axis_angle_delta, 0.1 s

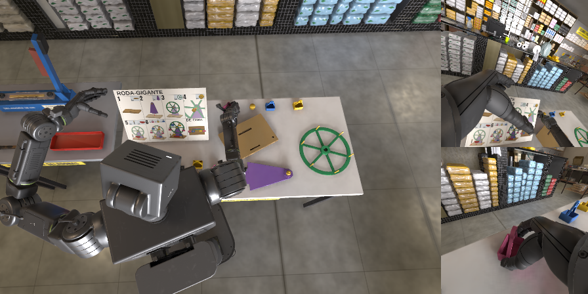R 561 -435 19, 54 17 -82, 30 -95 0, 46, tips 13 9 105, 20 68 105, 5 68 105, -8 33 50, -18 34 45. L 480 79 505, -17 -87 -47, -98 19 0, 81, tips 13 10 103, 18 -89 104, 3 -89 105, -11 -90 102, -24 -88 86. Base. Camera -74 -124 1228, 33 -14 -93, -37 -93 1

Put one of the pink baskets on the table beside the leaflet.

right position: 0.0 0.0 1.5; gripper: 3.2; thumb: 0.0 1.3 -0.1; index: 0.0 -0.7 0.0; middle: 0.0 -0.5 -0.1; ring: 0.0 0.1 -0.2; little: 0.0 0.1 -0.2
left position: 0.0 0.0 0.0
base: 0.0 0.0 0.0
